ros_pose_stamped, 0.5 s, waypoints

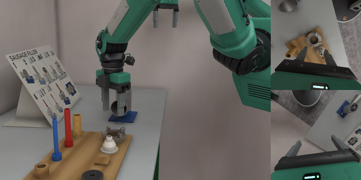R 573 74 369, 0 0 -100, 0 100 0, 110. L 300 541 119, -1 -1 -100, -99 -13 1, 60. Camera -384 981 393, 77 -59 -25, -61 -80 2
right_pose: {position: {x: 0.5726, y: 0.0744, z: 0.3688}, orientation: {x: 0.000, y: -1.000, z: 0.000, w: 0.001}}
right_gripper: {position: 0.1100}
left_pose: {position: {x: 0.3001, y: 0.5405, z: 0.1188}, orientation: {x: 0.753, y: -0.658, z: 0.000, w: 0.004}}
left_gripper: {position: 0.0596}

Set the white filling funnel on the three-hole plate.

right_pose: {position: {x: 0.5727, y: 0.0747, z: 0.3688}, orientation: {x: 0.000, y: -1.000, z: 0.001, w: 0.001}}
left_pose: {position: {x: 0.2552, y: 0.5817, z: 0.0875}, orientation: {x: 0.765, y: -0.644, z: -0.002, w: 0.000}}
